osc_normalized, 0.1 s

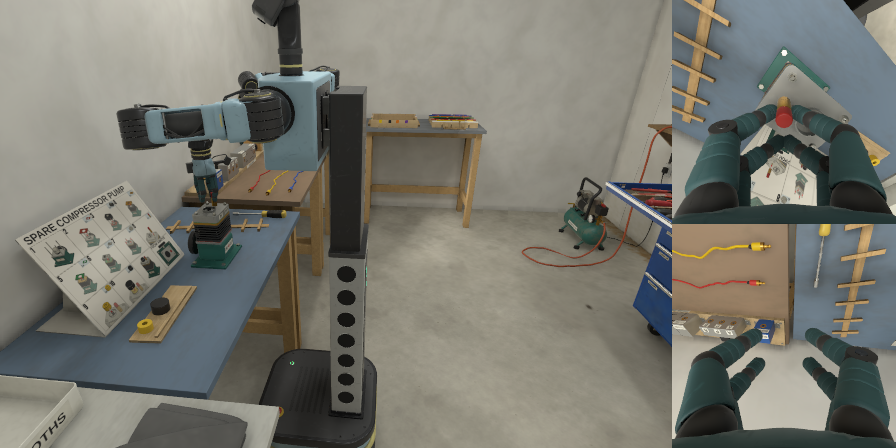R 369 -411 326, 32 -19 -93, 2 98 -19, 44, tips 19 -30 131, 19 30 131, -19 30 131, -19 -30 131. L 359 -39 207, 0 0 -100, -60 80 0, 11, tips 18 13 130, 19 -13 131, -19 -5 128, -19 5 128. Base. Camera -204 1111 667, 11 -90 -42, -99 -12 0

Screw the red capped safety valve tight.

[0.000, 0.000, 0.000, 0.000, 0.000, 0.000, 0.21, 0.000, 0.000, 0.000, 0.000, 0.000, 0.000, 0.000, 0.000, 0.000, 0.000, 0.000, 0.000, 0.003, -0.007, -0.001, 0.012, -0.001, -0.066, 1.00, 0.000, 0.000, 0.000, 0.000, 0.000, 0.000, 0.000, 0.000, 0.000, 0.000, 0.000, 0.000, 0.000, 0.000, 0.000]
